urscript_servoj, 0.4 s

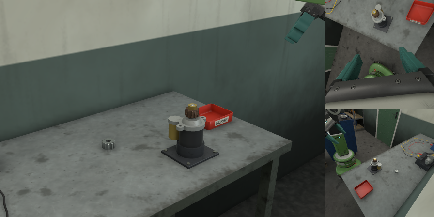R joints 102 112 -95 131 -49 50 -23, 629 -76 363, 22 48 -85, 61 -74 -27, 94. Torso joints 537. Camera -6 840 606, 73 -55 -40, -60 -80 2
servoj([1.7727, 1.9612, -1.6494, 2.2789, -0.8510, 0.8725, -0.3982])
rq_move(0)
set_torso([0.537])

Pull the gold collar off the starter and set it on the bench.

servoj([1.7555, 1.9506, -1.6548, 2.2853, -0.8829, 0.8753, -0.3710])
set_torso([0.538])
